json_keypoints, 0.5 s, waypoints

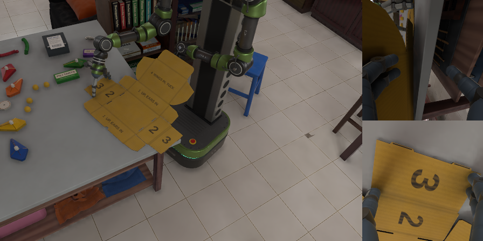R 547 -262 765, 0 -1 -100, -92 -40 1, 126, tips 0 -76 145, 12 75 146, -12 75 146. L 297 -122 773, 93 -24 -28, -28 6 -96, 71, tips 0 46 146, 12 -44 147, -12 -42 147. Base. Camera 1152 743 1886, -51 -38 -77, -68 73 9
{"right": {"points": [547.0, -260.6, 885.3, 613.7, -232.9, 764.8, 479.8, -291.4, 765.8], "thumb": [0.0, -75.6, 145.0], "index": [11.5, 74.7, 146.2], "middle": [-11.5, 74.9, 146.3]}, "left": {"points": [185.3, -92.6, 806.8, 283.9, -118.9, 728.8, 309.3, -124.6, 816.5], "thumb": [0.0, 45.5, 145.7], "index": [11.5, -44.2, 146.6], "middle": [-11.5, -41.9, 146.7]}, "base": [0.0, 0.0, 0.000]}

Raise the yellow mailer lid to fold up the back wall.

{"right": {"points": [546.2, -260.3, 868.9, 605.5, -234.0, 746.5, 479.3, -290.6, 751.4], "thumb": [0.0, -65.6, 149.0], "index": [11.5, 65.7, 149.3], "middle": [-11.5, 63.7, 149.9]}, "left": {"points": [277.7, -96.6, 925.7, 346.7, -105.4, 817.5, 401.4, -108.8, 892.5], "index": [11.5, -43.6, 146.6], "middle": [-11.5, -45.1, 146.7]}, "base": [0.3, -0.1, 0.000]}
